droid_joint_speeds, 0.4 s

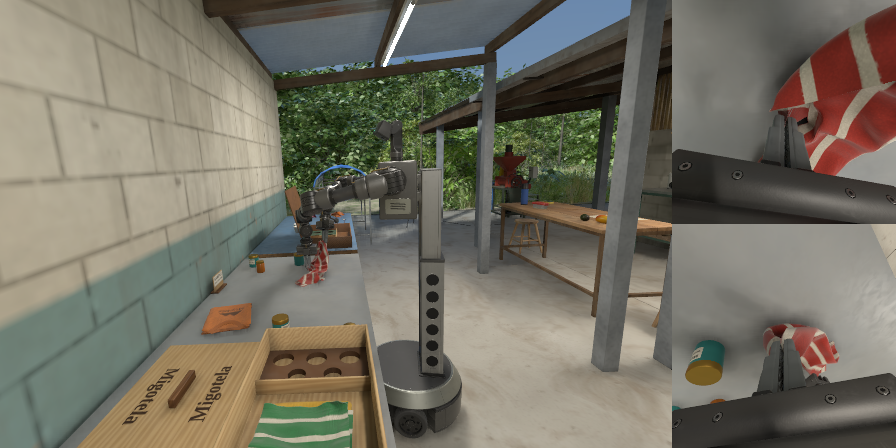R joints 82 29 -97 107 -62 -4 104, 477 -97 149, -2 35 -94, -88 45 18, 2. L joints 79 3 -110 70 -65 -4 79, 545 51 44, 2 -3 -100, -98 -19 -1, 2. Torso joints 819. Base. Camera 25 1670 602, 21 -96 -19, -98 -20 -5

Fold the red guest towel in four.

[0.18, -0.04, 0.01, 0.12, -0.16, 0.01, -0.09, 0.99, 0.21, 0.23, 0.18, 0.59, -0.18, -0.11, 0.26, 1.00, 0.000, 0.000, 0.000, 0.000]
